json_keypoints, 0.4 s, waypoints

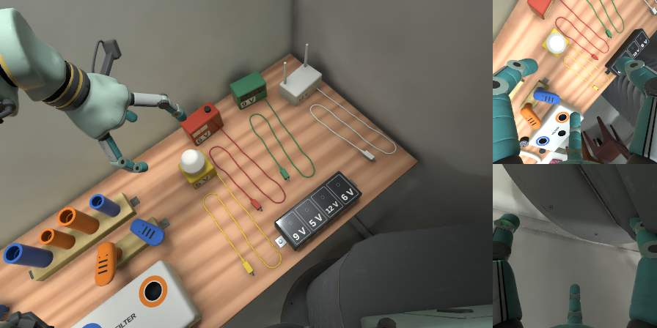R 46 -231 372, 12 0 -99, 94 32 11, 142, tips 0 -82 147, 71 41 147, -71 41 147. L 421 439 1098, 10 -28 -96, 21 -93 29, 108, tips 0 65 147, 52 -30 147, -52 -30 147. Camera 130 240 1539, 42 7 -90, -9 -99 -11
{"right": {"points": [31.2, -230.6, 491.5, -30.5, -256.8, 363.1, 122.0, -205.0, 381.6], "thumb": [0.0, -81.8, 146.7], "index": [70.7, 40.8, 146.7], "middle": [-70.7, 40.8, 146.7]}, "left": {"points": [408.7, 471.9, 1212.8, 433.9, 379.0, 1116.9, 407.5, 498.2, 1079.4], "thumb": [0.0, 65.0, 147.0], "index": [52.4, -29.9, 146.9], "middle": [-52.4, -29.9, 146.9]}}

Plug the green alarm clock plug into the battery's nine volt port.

{"right": {"points": [30.9, -231.3, 491.3, -30.7, -257.2, 362.9, 121.8, -205.6, 381.6]}, "left": {"points": [395.0, 488.6, 1165.4, 454.4, 397.3, 1094.8, 410.8, 465.9, 1038.6], "thumb": [0.0, 52.9, 147.0], "index": [36.8, -21.2, 146.9], "middle": [-36.8, -21.2, 146.9]}}
